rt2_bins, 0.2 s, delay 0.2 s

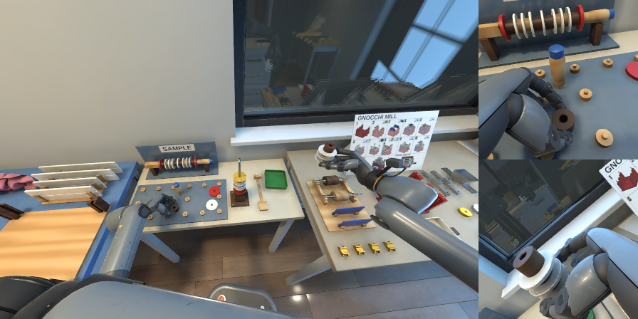R 548 -229 310, 32 89 -34, 92 -38 -13, 32, tips 17 12 124, 26 77 125, 6 45 63, -14 43 56. L 418 365 20, 14 -49 -86, -93 -37 6, 14, tips 16 -25 124, 25 -66 125, 6 -45 63, -13 -42 57. Head 8 47. Camera 129 12 715, 67 10 -73, 15 -99 0

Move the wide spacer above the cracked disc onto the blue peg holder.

0 128 128 128 128 128 128 210 128 128 128 128 128 128 128 128 128 128 128 128 128 128 126 128 128 128 255 128 128 128 128 128 128 128 128 128 128 127 127 128 128
